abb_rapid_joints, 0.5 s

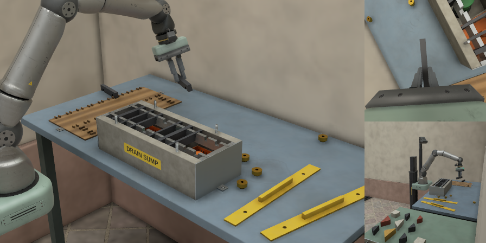R joints 13 28 12 81 -25 66 -58, 624 -106 170, 11 -30 -95, -90 38 -22, 13. Torso joints 396. Base. Camera -527 -1312 777, 63 65 -42, 72 -70 -2
MoveAbsJ [12.6,27.7,12.4,81.3,-25.3,66.3,-58.3], vmax, fine, tool0;
g_MoveTo 13.5;
Set_torso [396.0];
Set_base [0.0,0.0,0.0];

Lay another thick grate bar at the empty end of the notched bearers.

MoveAbsJ [20.4,26.9,6.0,81.8,-20.3,73.0,-52.1], vmax, fine, tool0;
g_MoveTo 0.0;
Set_base [0.0,-0.2,0.0];
